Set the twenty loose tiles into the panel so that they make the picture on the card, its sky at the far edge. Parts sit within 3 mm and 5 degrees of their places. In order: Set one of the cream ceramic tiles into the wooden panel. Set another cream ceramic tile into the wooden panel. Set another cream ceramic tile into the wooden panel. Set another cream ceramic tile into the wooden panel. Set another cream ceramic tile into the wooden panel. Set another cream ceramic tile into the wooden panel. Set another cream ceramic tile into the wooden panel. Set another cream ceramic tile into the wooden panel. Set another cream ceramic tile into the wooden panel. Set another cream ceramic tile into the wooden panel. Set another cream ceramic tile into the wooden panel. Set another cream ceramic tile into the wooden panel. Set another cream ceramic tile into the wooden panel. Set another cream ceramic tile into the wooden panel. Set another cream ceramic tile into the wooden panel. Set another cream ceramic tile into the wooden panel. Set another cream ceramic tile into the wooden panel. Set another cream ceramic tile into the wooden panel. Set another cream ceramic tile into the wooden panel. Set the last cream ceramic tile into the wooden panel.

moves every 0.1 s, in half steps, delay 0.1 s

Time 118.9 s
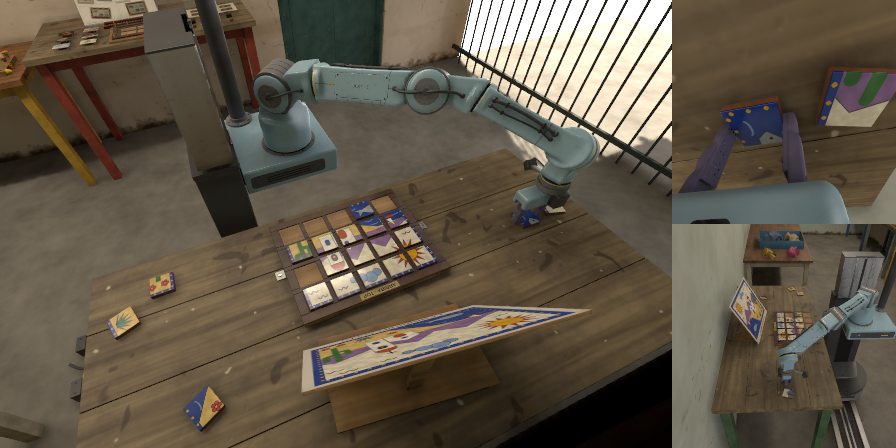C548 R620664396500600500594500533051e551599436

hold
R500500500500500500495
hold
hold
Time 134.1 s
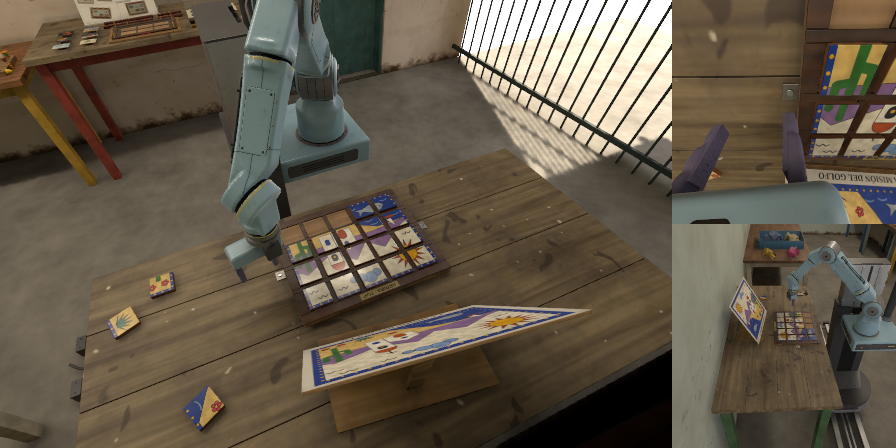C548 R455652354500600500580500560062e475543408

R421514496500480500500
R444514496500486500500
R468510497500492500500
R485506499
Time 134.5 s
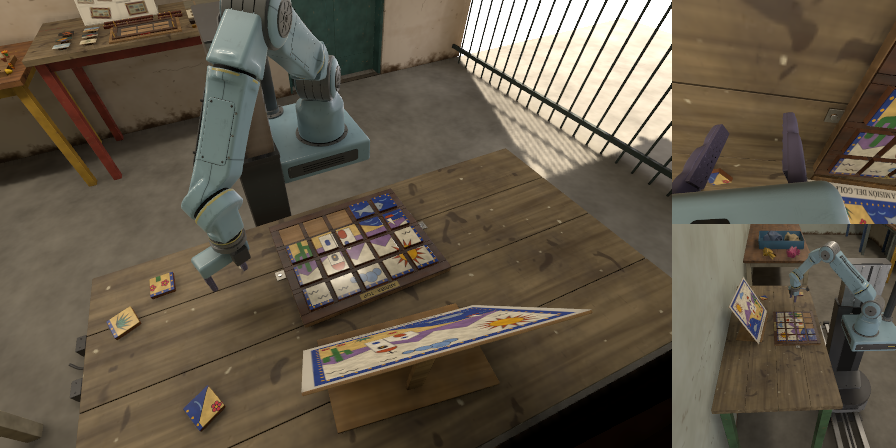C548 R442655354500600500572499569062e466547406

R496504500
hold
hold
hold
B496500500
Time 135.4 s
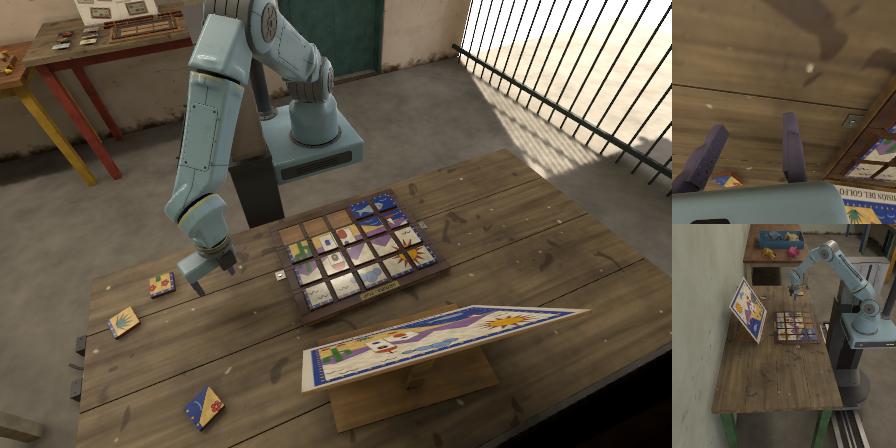C548 R432655350500600500572500569062e456547402

B445500500
B441500499
B440500499
B442500500
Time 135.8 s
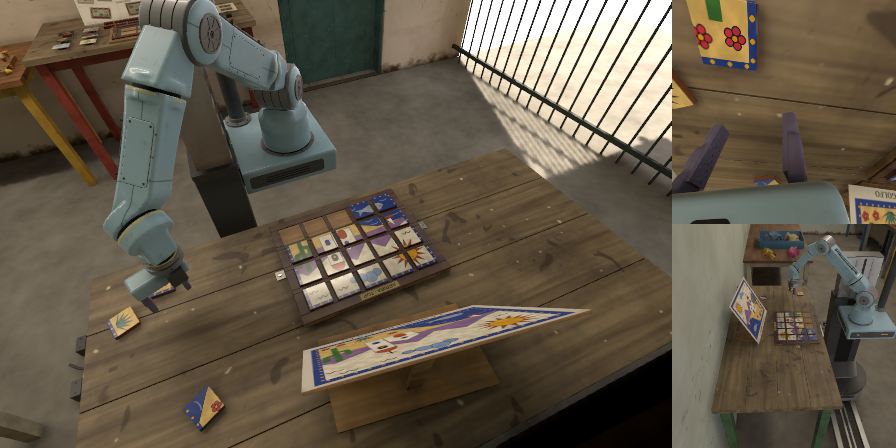C548 R408655340500600500573500569062e432547393

B448500500
B455500500
B465500500
B477500500
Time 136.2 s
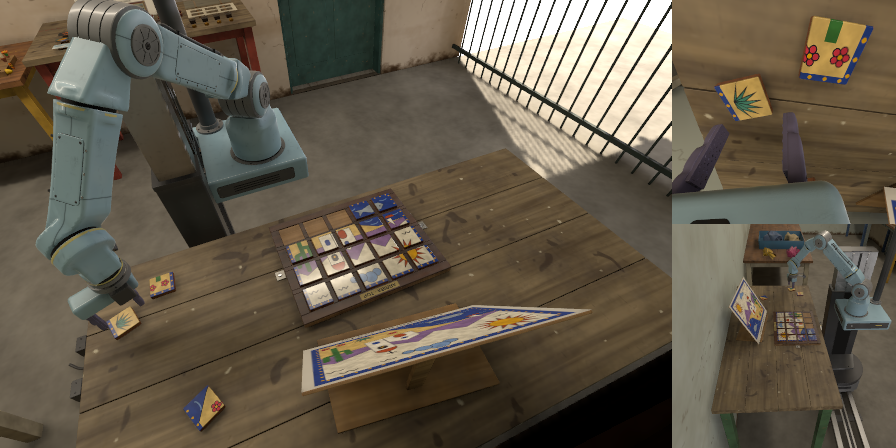C548 R389655333500600500573499569062e413547385

B490500500
hold
hold
hold
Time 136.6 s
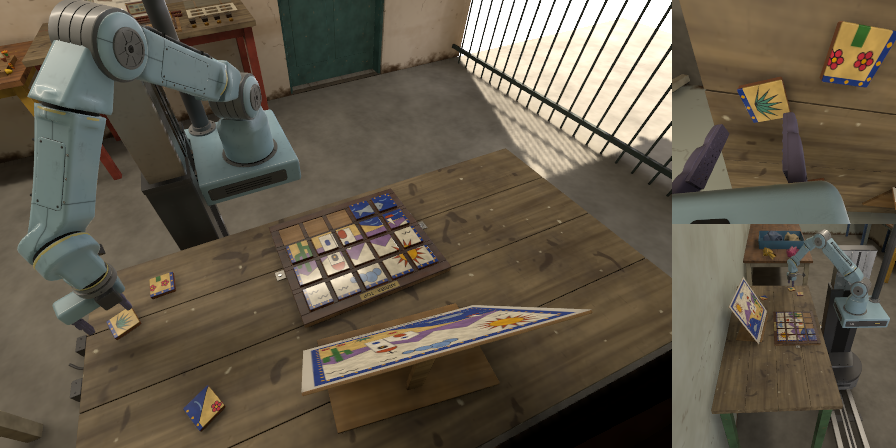C548 R387655332500600500573500569062e411547384

hold
R504520506
R506538510
R505542507500498500500
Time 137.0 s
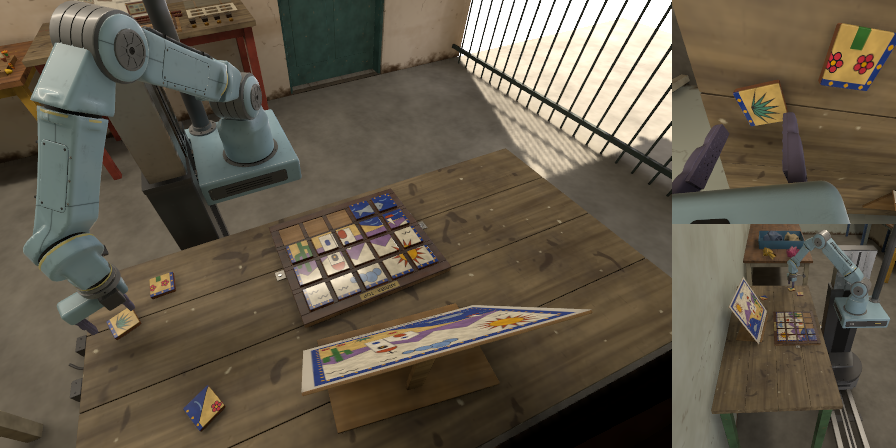C548 R388660333500600500572500569062e411549383

R501532503
R500522500
R500512500500500500486
R500506500
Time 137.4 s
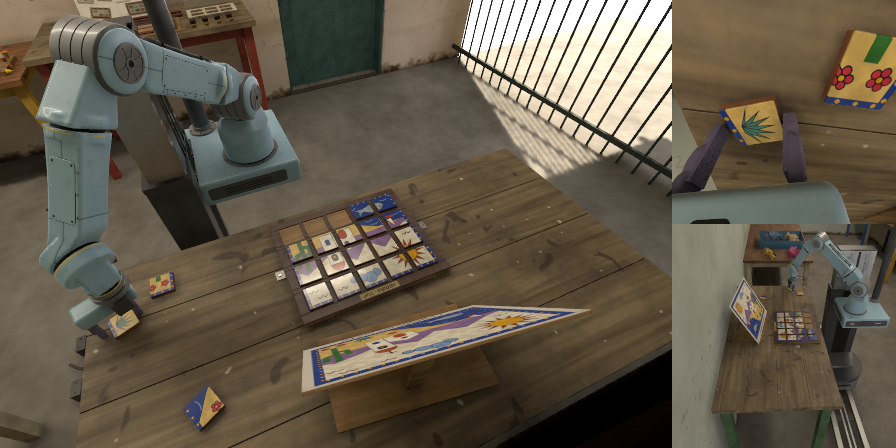C548 R388664333500600500572500570060e410552381

hold
hold
hold
R500500500500500500495
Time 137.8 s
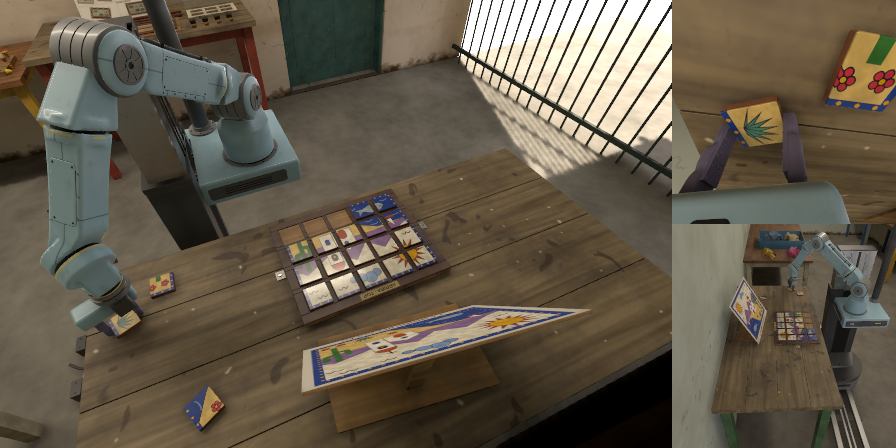C548 R388665333500600500572500570051e410552381

hold
hold
R500482500
R504464502500502500500
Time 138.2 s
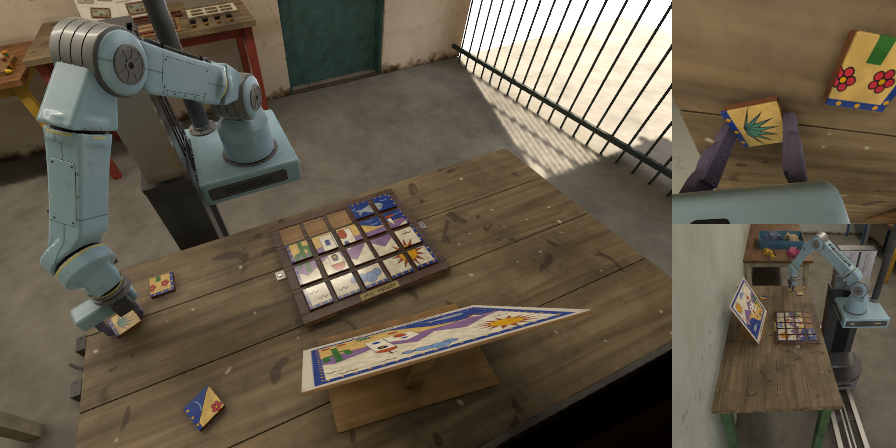C548 R388663333500600500572500569051e410551381

R516454508499510502500
R536456518500520500500
R568458535500538500500
R595466551500556500500
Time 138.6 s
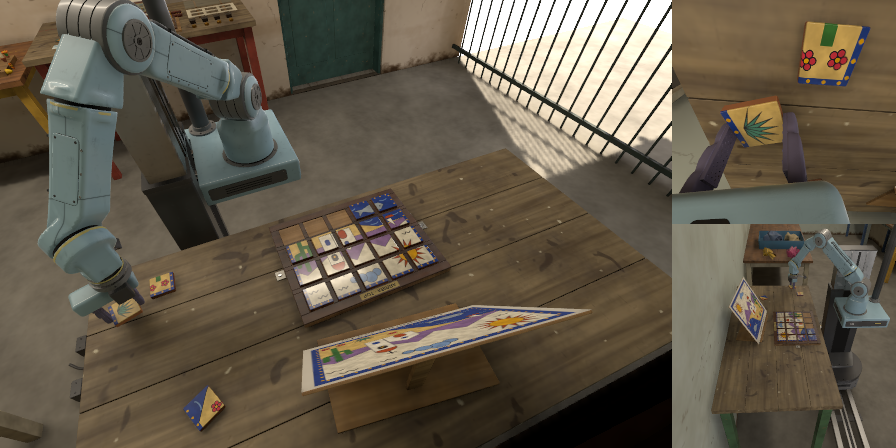C548 R396654337500600500583500556051e418543387

R611480559500564500500
R611494559500564500500
R610500556500564500500
R612500557500564500500
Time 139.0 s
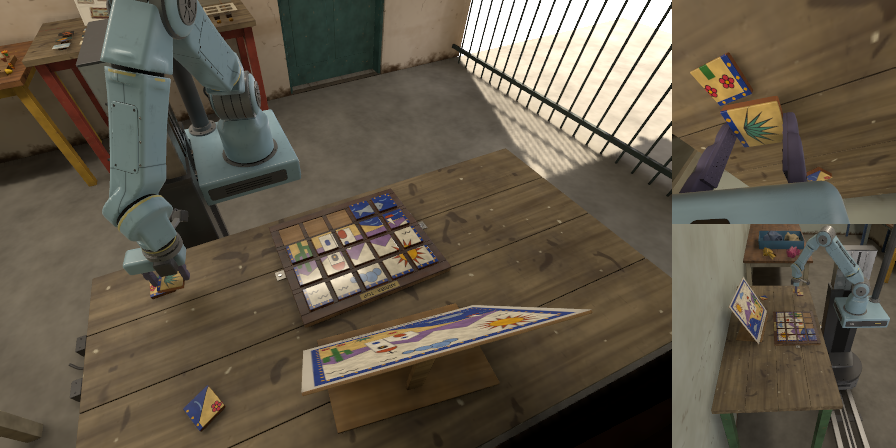C548 R420651350500600500599500511051e438535395

R611500559500564500500
R611500559500564500500
R609500558500562500500
R611500559500562500500
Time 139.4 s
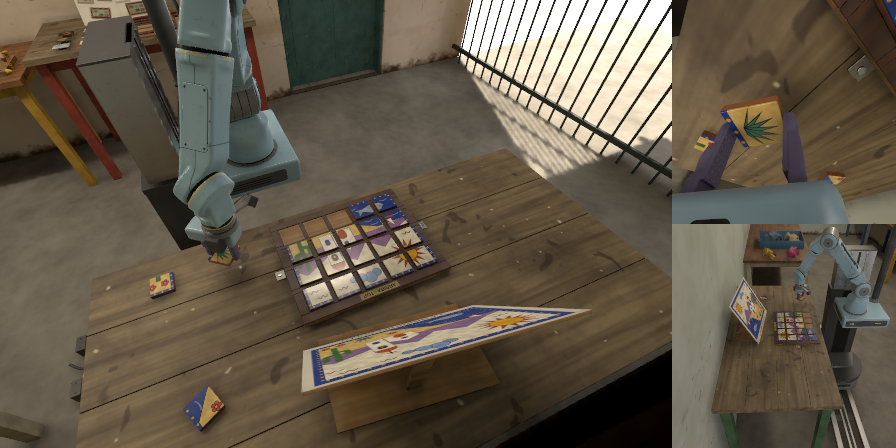C548 R445651363500600499593500462051e458532405

R610500558500564500500
R609500558500564500500
R608506557500562500500
R602510555500558500500
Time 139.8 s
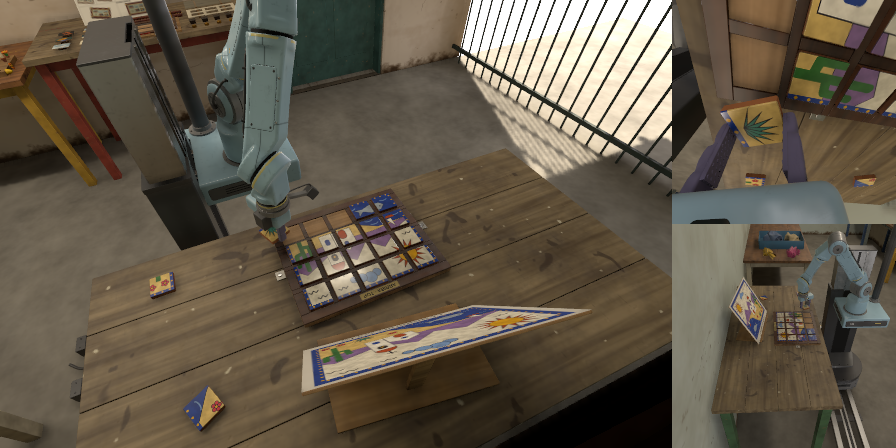C548 R469652376499600500564500423051e479532420

R585514545501548498500
R564514533499536497500
R536512518498522499500
R516506508500510500500
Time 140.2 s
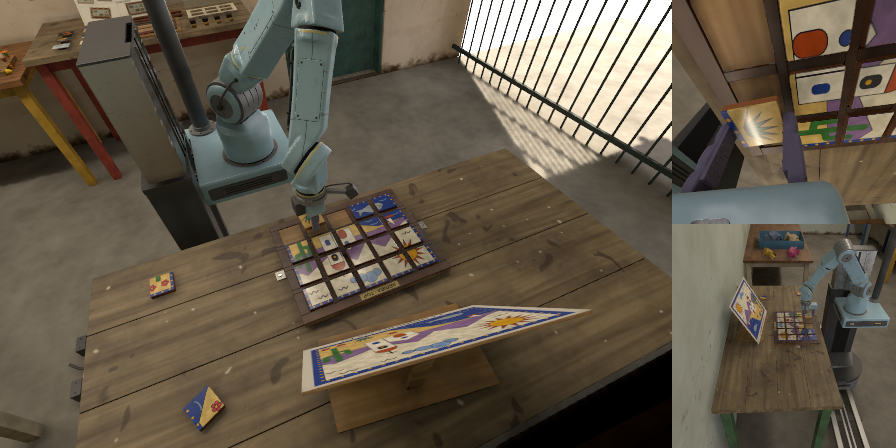C548 R483655384500600499539500408051e490536429

R504502502
hold
hold
R499512497490500502500
R497522496482500504500
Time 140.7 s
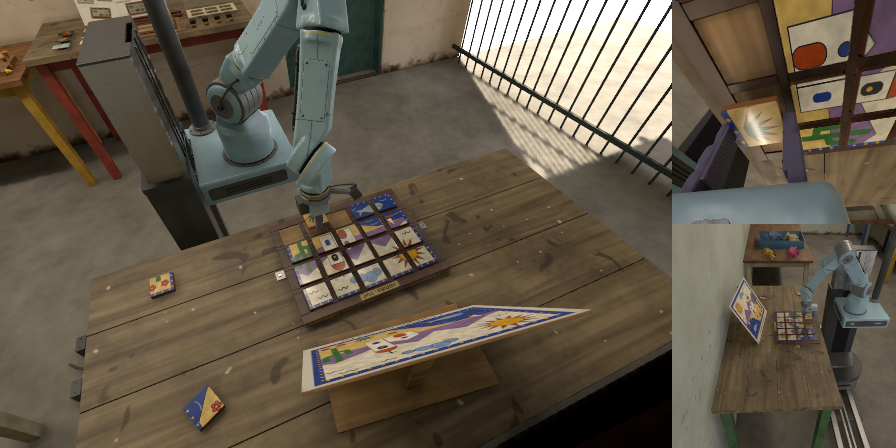C548 R484655384500600499538499408051e491537429

R498520499
R500516500
R501510503500500500500
R501504507
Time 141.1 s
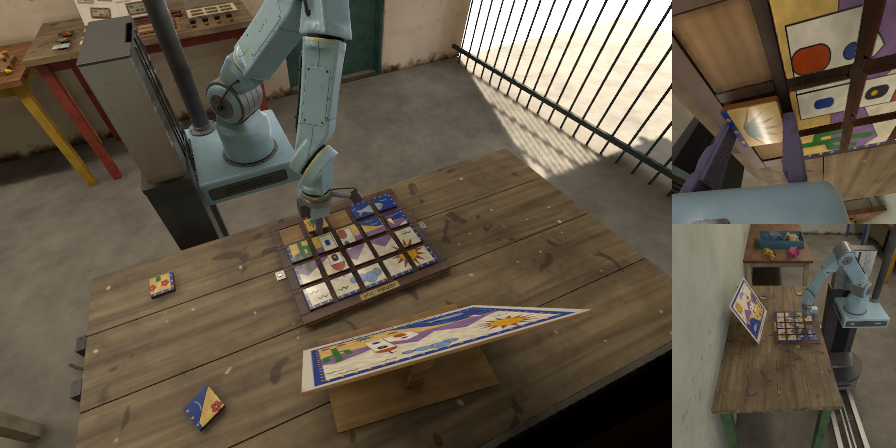C548 R483659384498600492538493408051e492538428

R501508507509500500500
R502510501516500499500
R501508498513500497500
R501502498504500497511
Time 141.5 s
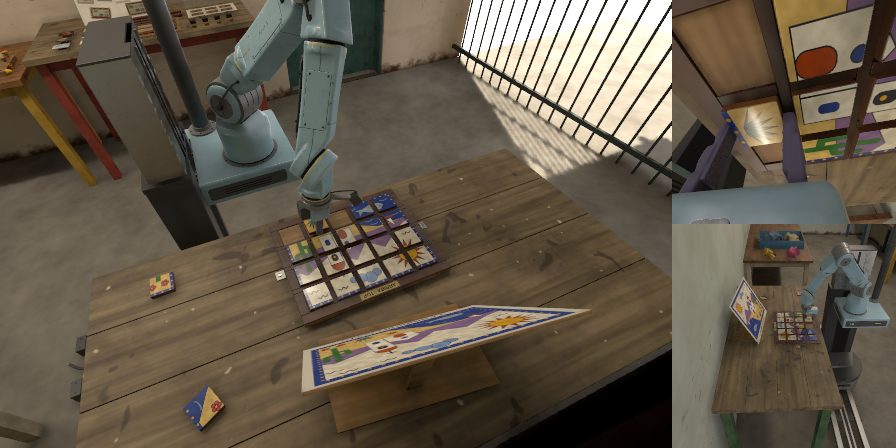C548 R483661384498600498538499407051e492540425

R501500498
hold
hold
hold
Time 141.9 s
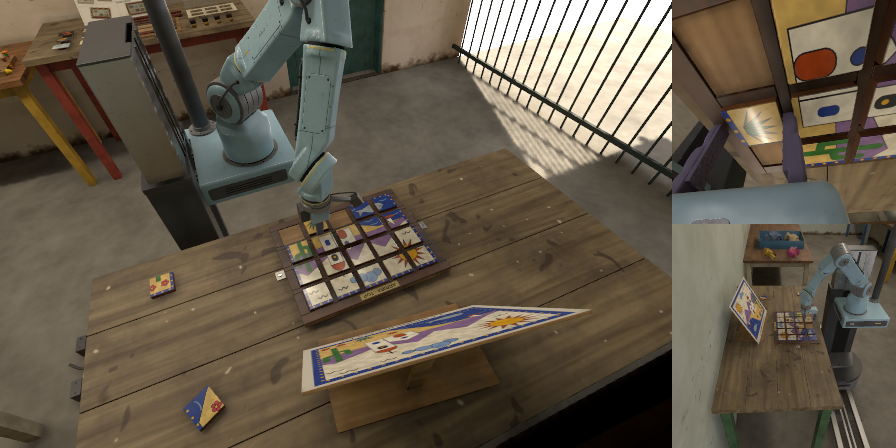C548 R484661384499600499538499407062e492540425

hold
R500482500
R499464497501500498500
R486458493501506498500
R464460486500516500500
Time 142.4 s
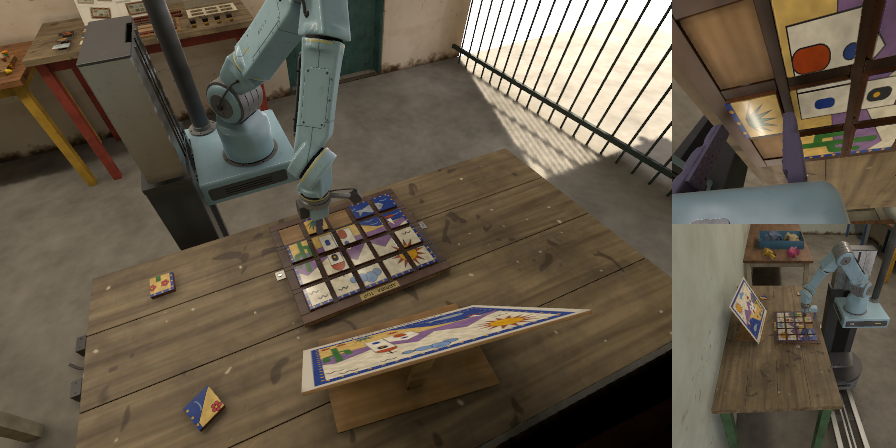C548 R483656383500600500537500407062e490536428

R432474474500532500500
R405492462500546500500
R392500456500550500500
R389500457500552500500
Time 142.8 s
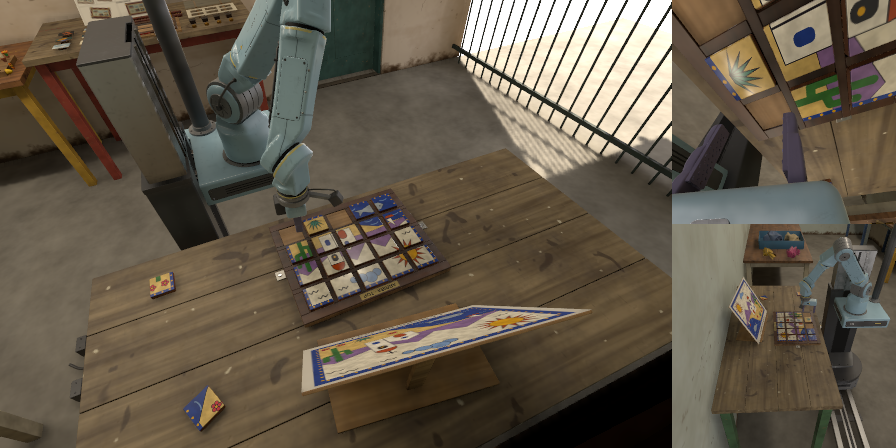C548 R467651377500600500511500401062e483535421

R390500460500550500500
R389500457500550500500
R389500457500552500500
R391500458500550500500
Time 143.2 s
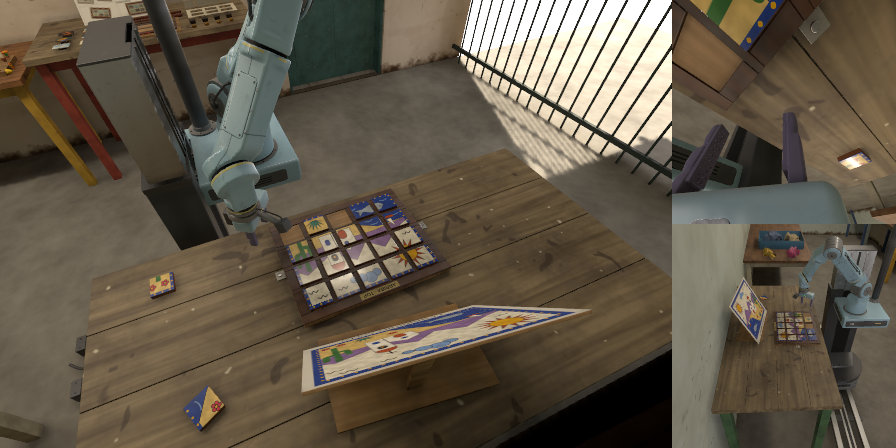C548 R442651368500600500472500404062e475539406

R391500458500550500500
R391500458500550500500
R391500458499552502500
R389500459499552502500
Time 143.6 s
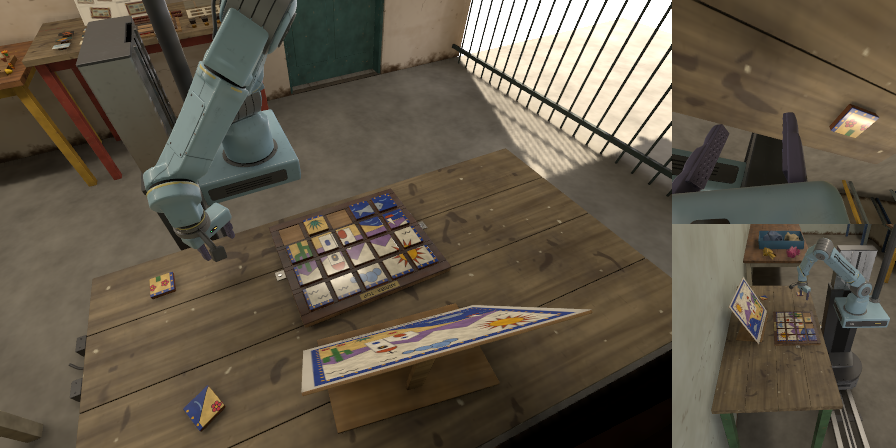C548 R418651358500600500437500422062e466546392

R393506459500550500500
R401512461500546500500
R415514468499538502500
R438514477499528502500
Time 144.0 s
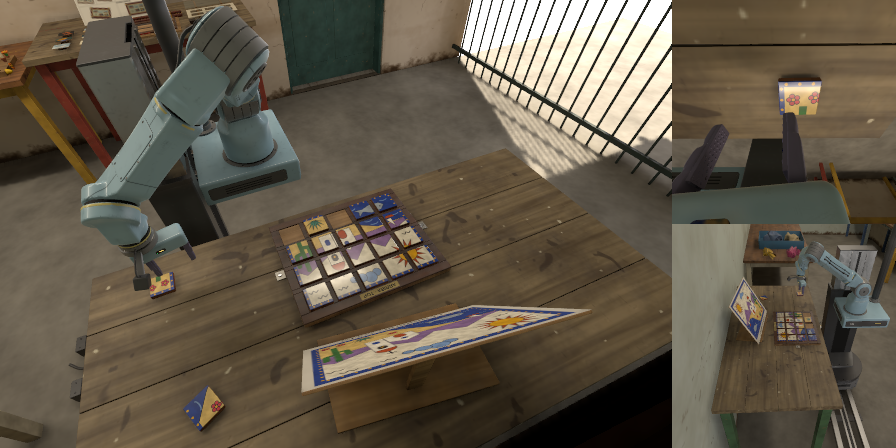C548 R395653349500600500413500451062e454557379

R464512486500516500500
R486508493500506500500
R496502498
hold
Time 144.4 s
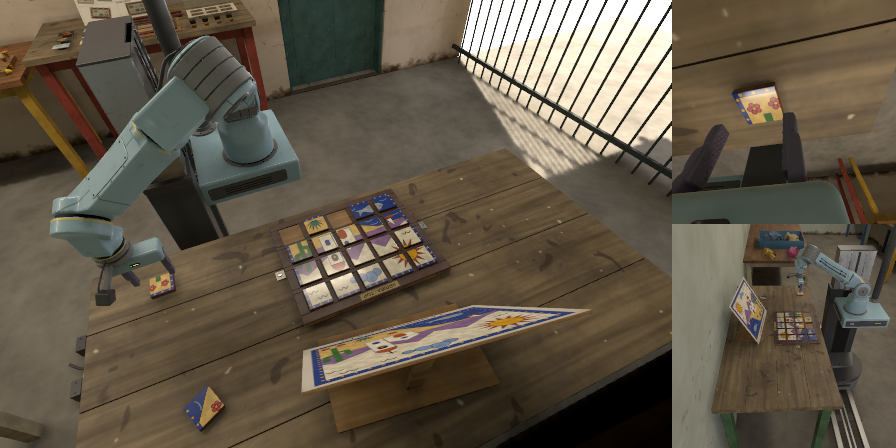C548 R388655347500600501408500460062e451560376

hold
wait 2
R502500501
hold
hold
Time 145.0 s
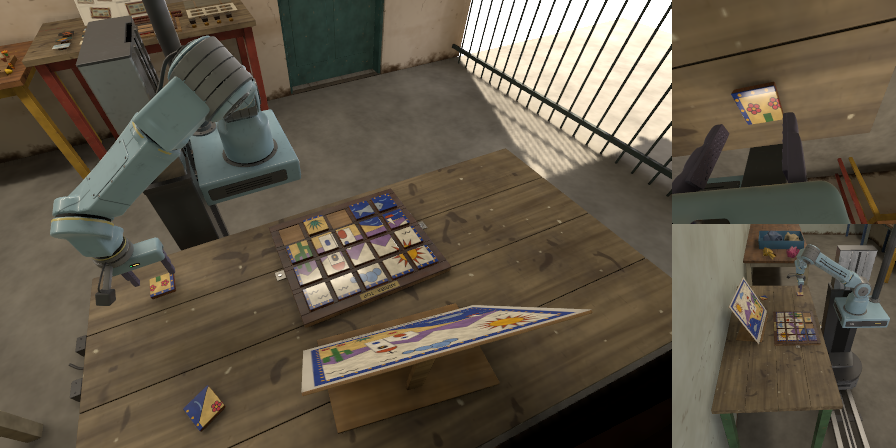C548 R388655347500600500408500460062e451560376

hold
R503522504498502499500
R503542508
R501542507
R499532502
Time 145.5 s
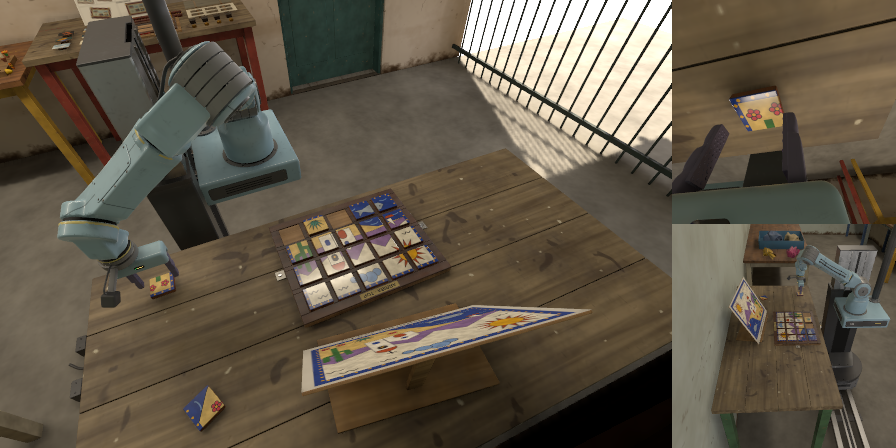C548 R389661348500600500408500461062e450564374

R500522500
R500514500500500500486
hold
hold
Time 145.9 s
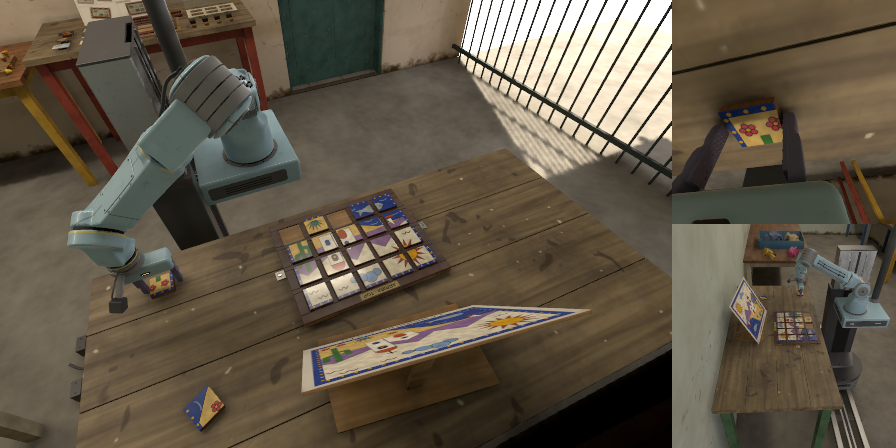C548 R389665348500600500408500461057e450566373

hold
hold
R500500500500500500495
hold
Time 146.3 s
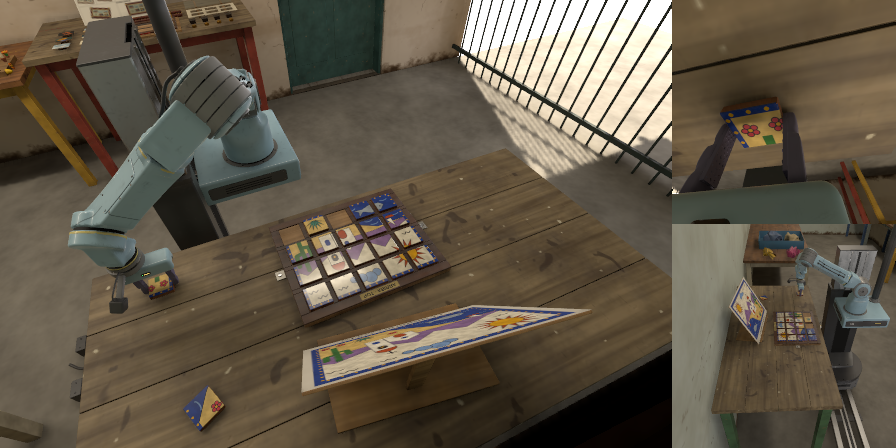C548 R389665348500600500408500461051e450566373

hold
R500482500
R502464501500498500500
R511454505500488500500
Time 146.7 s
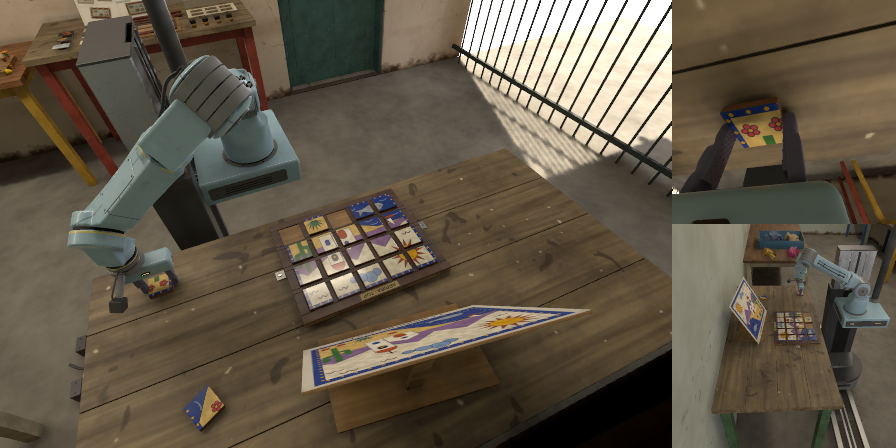C548 R389662348500600499408500461051e450563375

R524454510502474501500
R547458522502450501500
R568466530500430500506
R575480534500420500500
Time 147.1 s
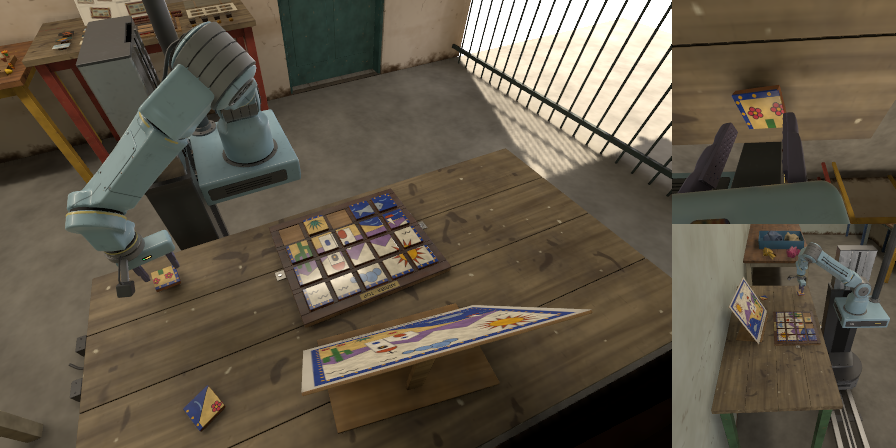C548 R396653352500600500423500436051e455551384

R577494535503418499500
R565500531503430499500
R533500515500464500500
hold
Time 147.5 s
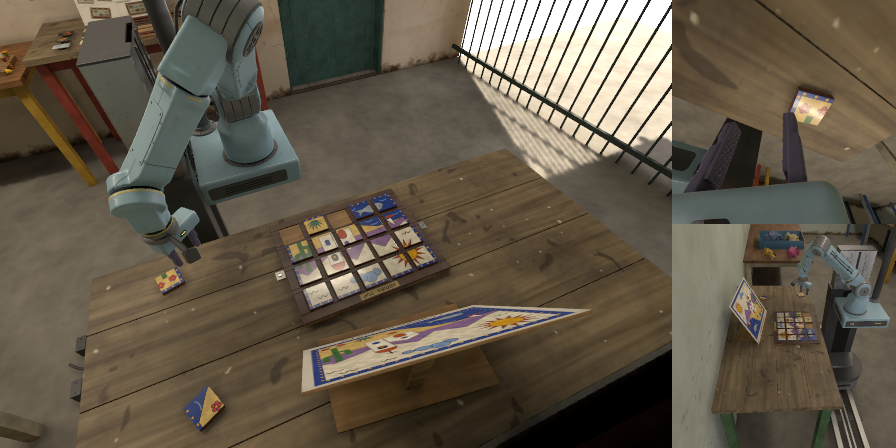C548 R411651359500600500468500405048e457542392

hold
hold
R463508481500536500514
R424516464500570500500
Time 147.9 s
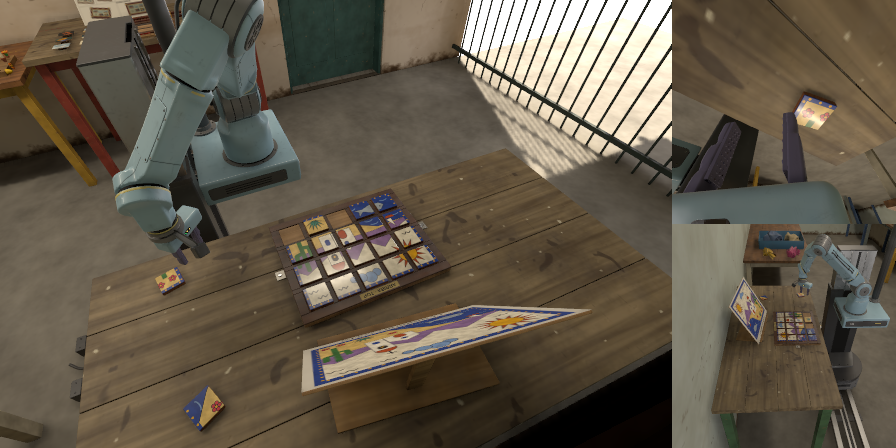C548 R410651358500600500465500406048e457544390

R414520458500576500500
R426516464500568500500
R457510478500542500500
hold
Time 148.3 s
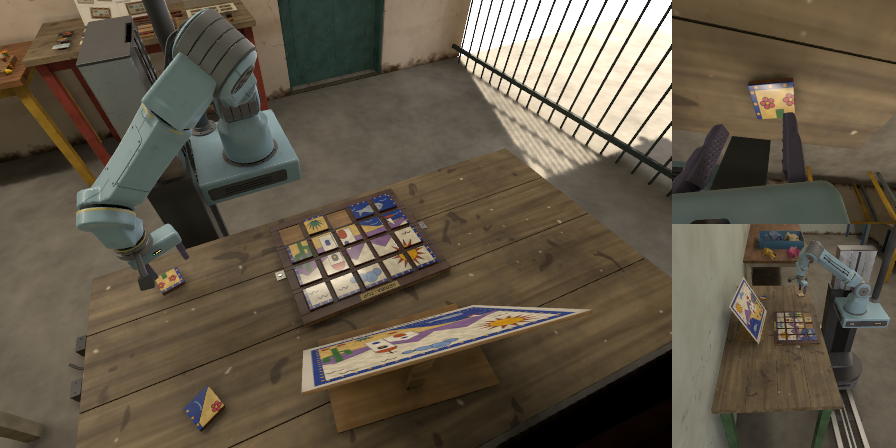C548 R394655350500600501422500437062e452556379

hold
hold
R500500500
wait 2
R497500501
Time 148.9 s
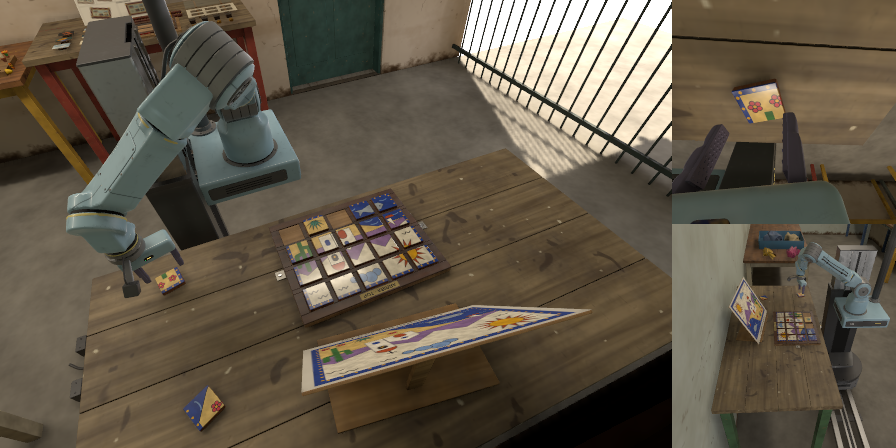C548 R393655349500600500421500439062e452556379

hold
hold
hold
R501520498
R501538498
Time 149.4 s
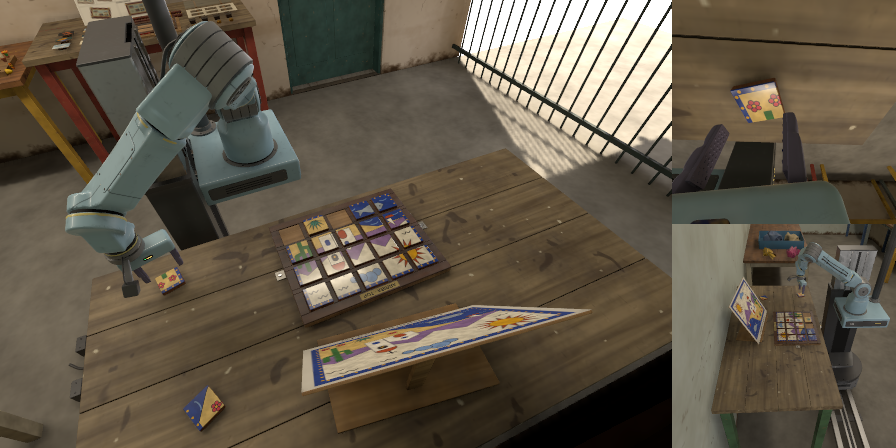C548 R393656349500600500421500439062e452557378

R500540500
R502532501
R500522500
R500512500498500499486
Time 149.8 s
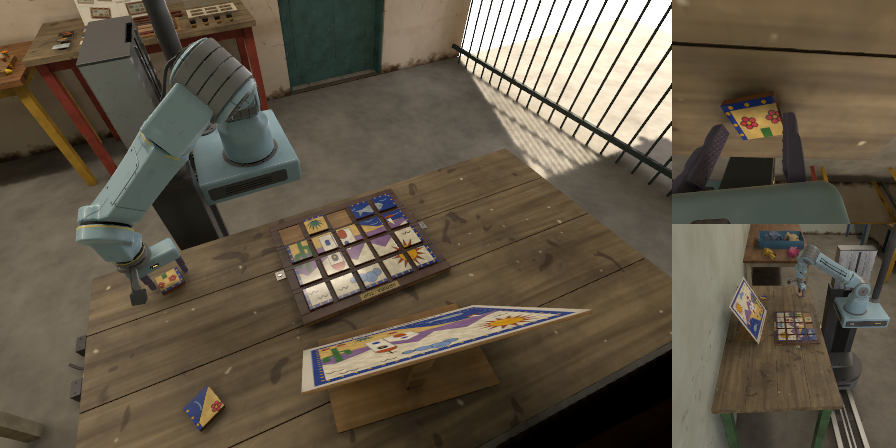C548 R393664349500600500421500439062e451562375

hold
R500500500500500500500
hold
R500500500
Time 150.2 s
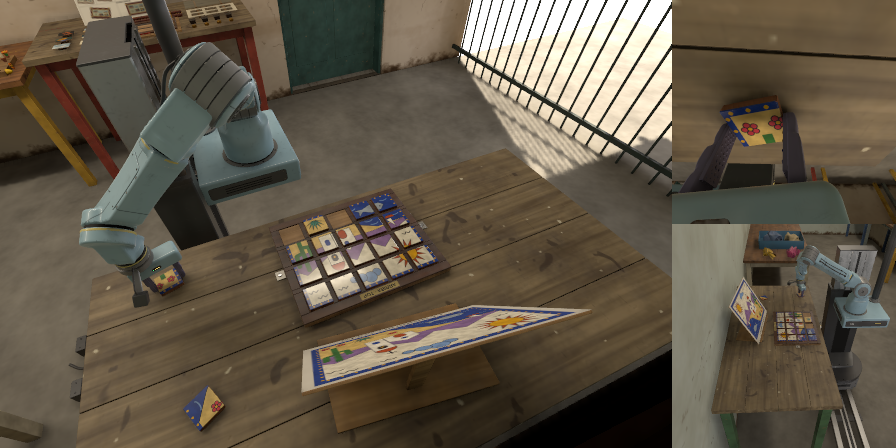C548 R393665349500600500421500439051e451562375

hold
R500500500500500500495
hold
hold
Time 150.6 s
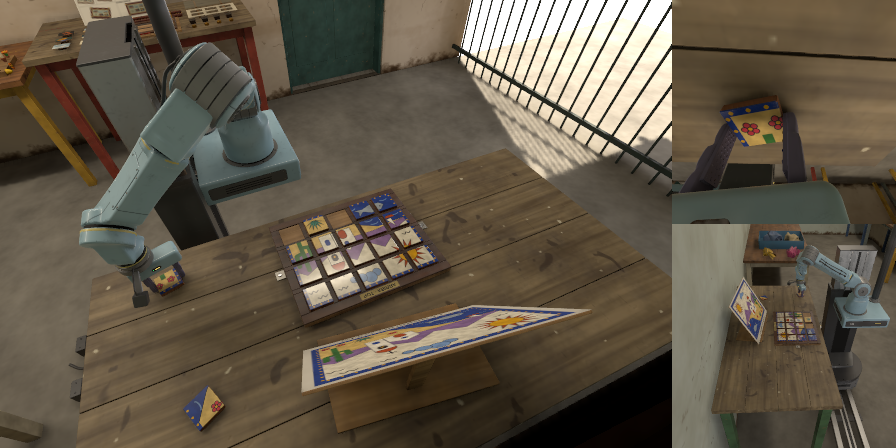C548 R393665349500600500421500439051e451562375

R500484500
R502466501500498500500
R512454506500488500500
R525452513500474500500
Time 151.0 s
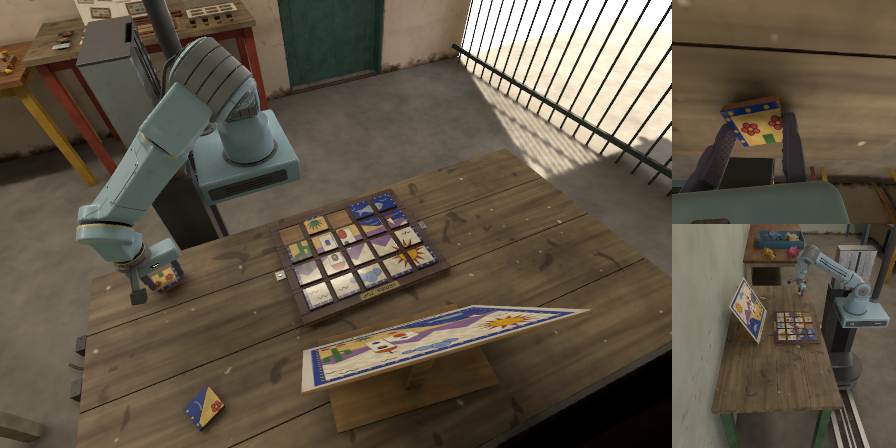C548 R393660350500600500422500437051e452557378

R549458523500450500500
R569466531502428501500
R580480537502418501500
R582494537503416499500
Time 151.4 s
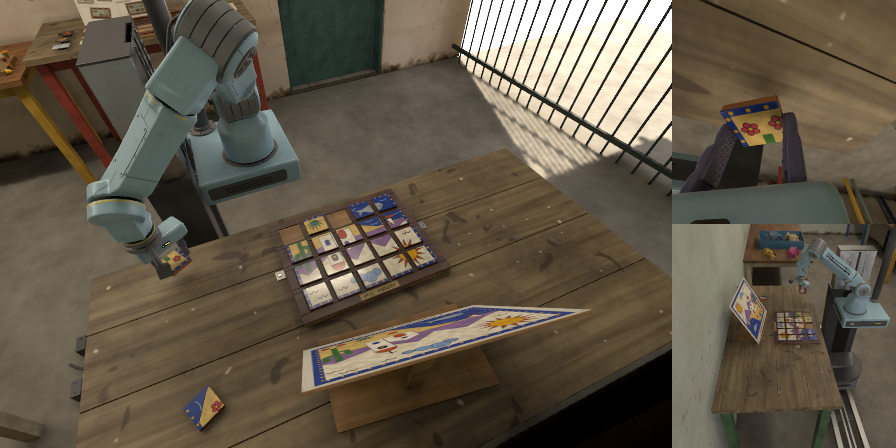C548 R408651356500600500463500407051e456544390

R582500537501416498500
R580500536500416500500
R579498538500418500500
R580500536502418501500
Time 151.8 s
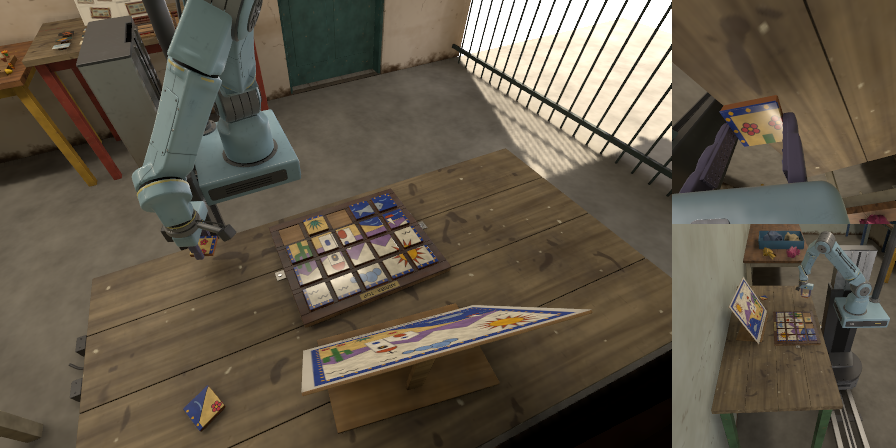C548 R423651364500600499520499402051e458535401

R580500536502418501500
R582500537503416499500
R581500539501418498500
R581500539501418498500
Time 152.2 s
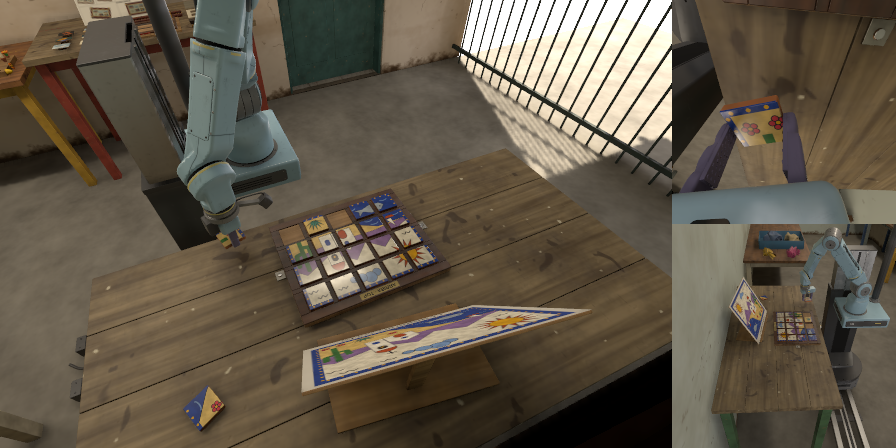C548 R441651372500600500575500433051e460529409

R582500537500416500500
R578502536500418500500
R577506537500420500500
R576510536500424500500
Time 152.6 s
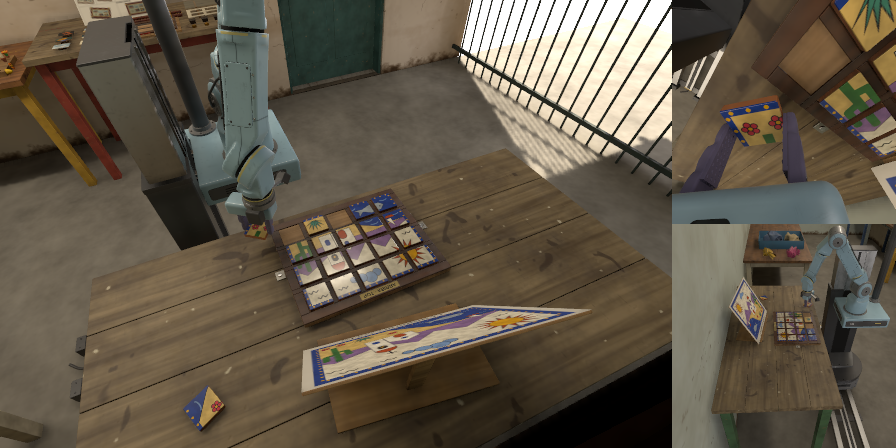C548 R459652380500600500600500492051e464527415

R561514529500438500500
R545514521500452500500
R528510512501472498500
R513506505501488498500
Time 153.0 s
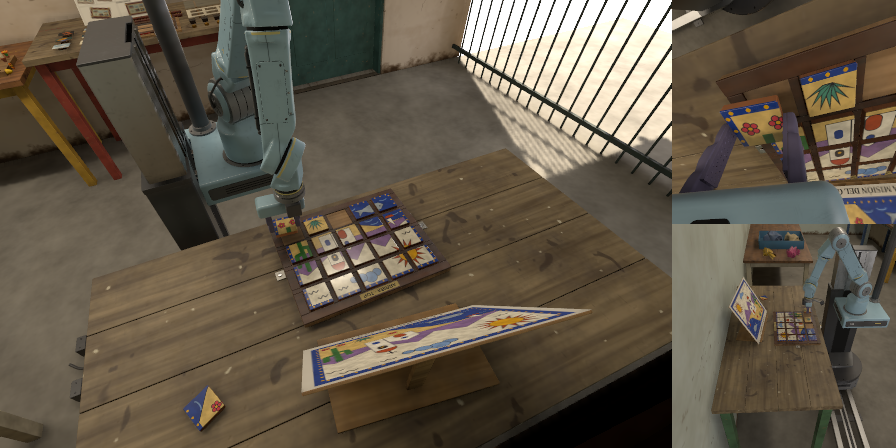C548 R471654386500600500594500535051e467528416

hold
hold
hold
R499510502509500496500
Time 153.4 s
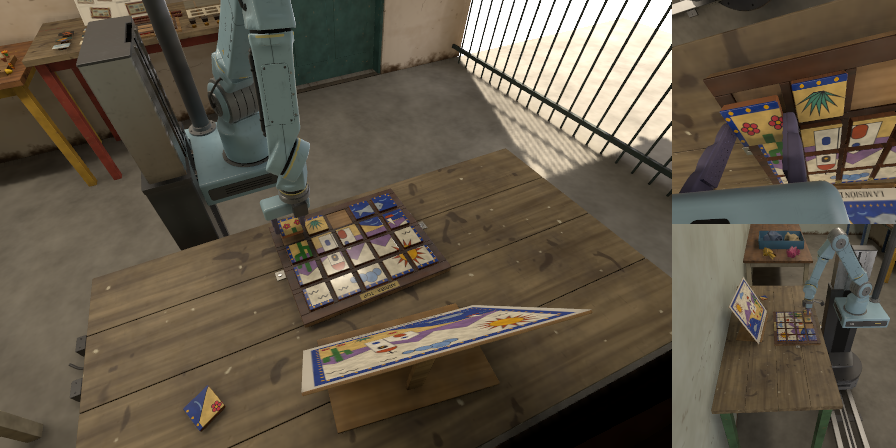C548 R472655386501600500593500538051e467528415

R501522503517500493500
R500522500513500496500
R500516500505500498500
R497510496
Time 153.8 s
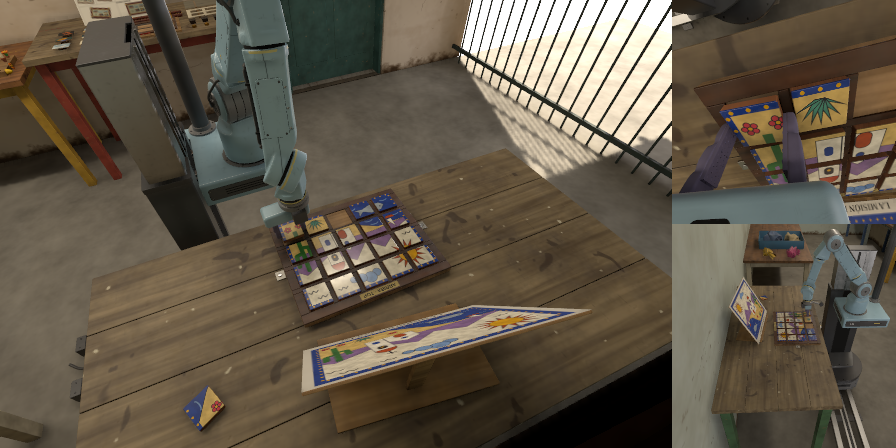C548 R472659387504600509592493538051e464532408

R497504492497500501500
R500504496493500505500
R500508500488500510500
R502506501489500508500
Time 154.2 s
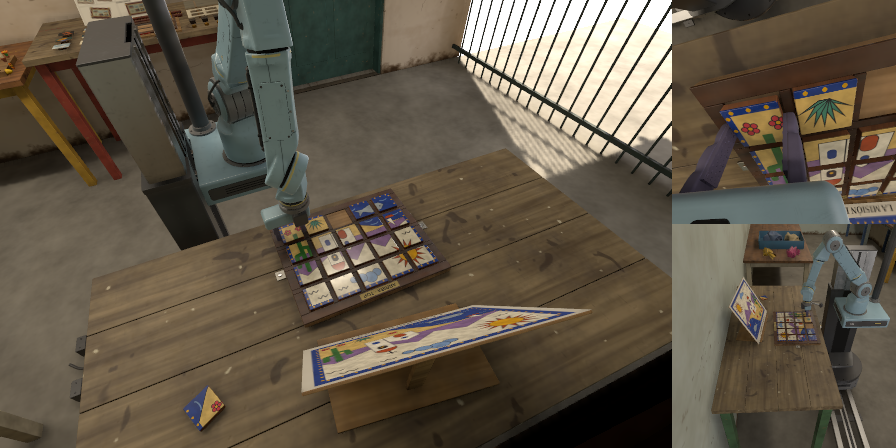C548 R472661386500600504593498538051e468533409

R501502503496500503511
R501502503
hold
hold
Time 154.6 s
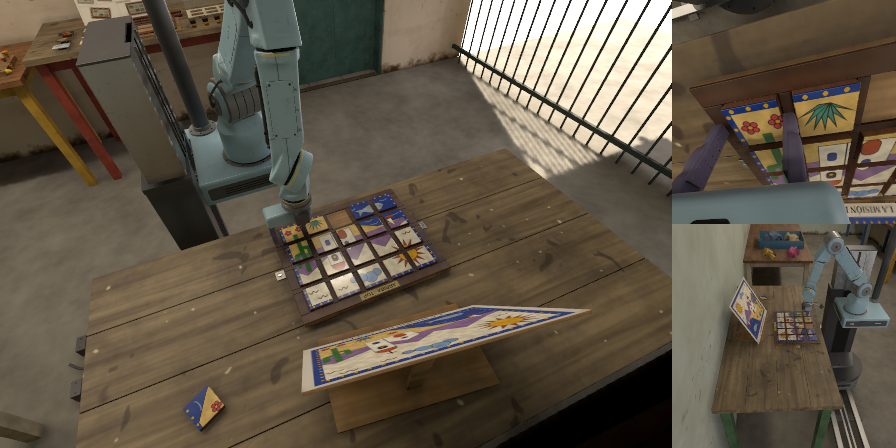C548 R472661386499600502593500538062e469533410

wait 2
R502484501498500499500
R501466498496500498500
R495456484496498498500
R487458460498494499500
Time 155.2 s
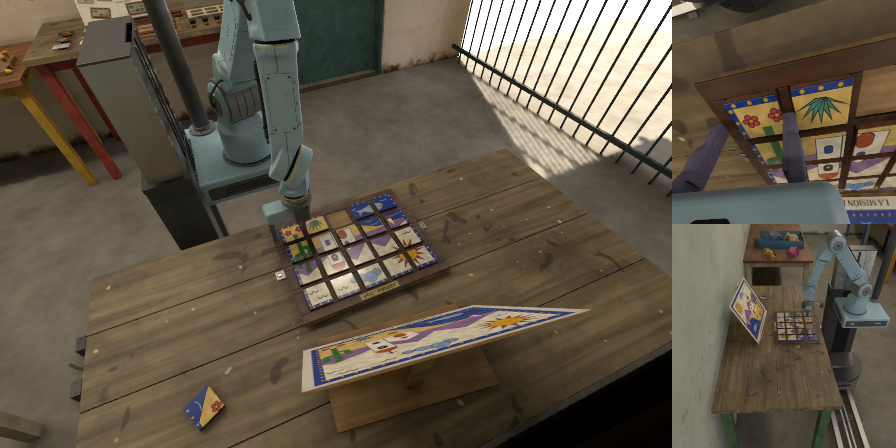C548 R472656385500600500593500538062e467529415

R474474424500488500500
R463492391502484501500
R459500378502484501500
R459500378500484500500
